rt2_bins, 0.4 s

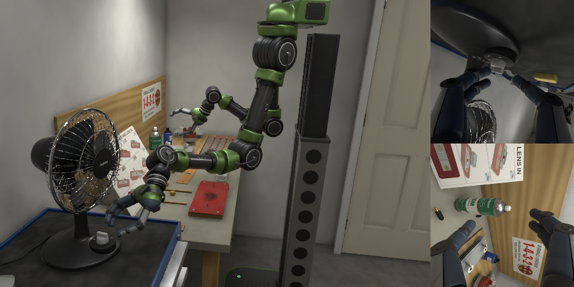R 511 -139 273, 91 0 -42, 42 0 91, 93, tips 0 -56 146, 12 54 147, -12 54 147. L 484 708 197, 59 60 -54, -79 58 -21, 36, tips 0 26 145, 12 -27 146, -12 -27 146. Base. Camera 139 1495 700, 10 -95 -30, -99 -12 4

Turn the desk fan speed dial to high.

0 128 128 128 128 128 128 66 128 128 128 128 128 128 128 128 128 148 139 116 130 130 126 174 128 128 128 128 128 128 128 128 128 128 128 128
